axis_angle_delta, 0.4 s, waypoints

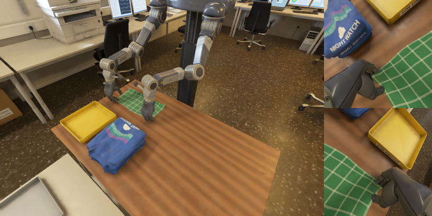R 597 -138 831, -54 -2 -84, 84 2 -54, 28, tips 15 25 124, 21 68 125, 4 68 125, -13 69 122, -28 70 110. L 578 148 830, -54 -2 -84, -84 -2 54, 28, tips 15 -26 124, 21 -68 125, 4 -68 125, -13 -69 122, -28 -70 109. Base. Camera 1076 634 1514, -57 -46 -68, -63 77 1

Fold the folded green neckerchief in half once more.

right position: 1.9 0.0 0.1; rotation: 0.05 -1.00 0.02 2.7; gripper: 2.7; thumb: 0.0 0.0 0.0; index: 0.0 0.0 0.0; middle: 0.0 0.1 0.0; ring: 0.0 0.0 0.0; little: 0.1 0.1 0.0
left position: 1.9 0.0 0.1; rotation: 0.09 -1.00 -0.01 2.7; gripper: 2.7; thumb: 0.0 0.0 0.0; index: 0.0 0.0 0.0; middle: 0.0 0.0 0.0; ring: 0.0 0.0 0.0; little: 0.0 0.0 0.0
base: 0.0 0.0 0.0
